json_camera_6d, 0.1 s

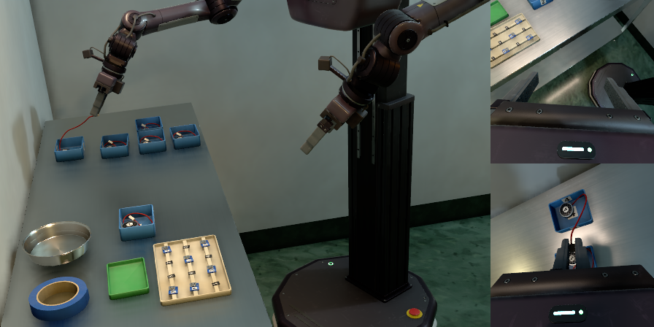R -440 -153 2004, -43 88 20, 4 -20 98, 9. L 156 -57 1449, -49 62 62, 48 -40 78, 110. Base. Camera 792, -7 -91 -42
{"right": {"position": [-0.440, -0.153, 2.004], "rotation": [-0.904, -0.425, -0.053, 0.038, -0.202, 0.979], "gripper": 0.009}, "left": {"position": [0.156, -0.057, 1.449], "rotation": [-0.733, -0.673, 0.100, 0.477, -0.404, 0.781], "gripper": 0.110}, "base": [0.000, 0.000, 0.000]}

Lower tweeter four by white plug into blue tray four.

{"right": {"position": [-0.442, -0.129, 1.977], "rotation": [-0.848, -0.483, 0.219, 0.284, -0.065, 0.957], "gripper": 0.000}, "left": {"position": [0.156, -0.057, 1.449], "rotation": [-0.732, -0.674, 0.099, 0.477, -0.404, 0.781], "gripper": 0.110}, "base": [0.000, 0.000, 0.000]}
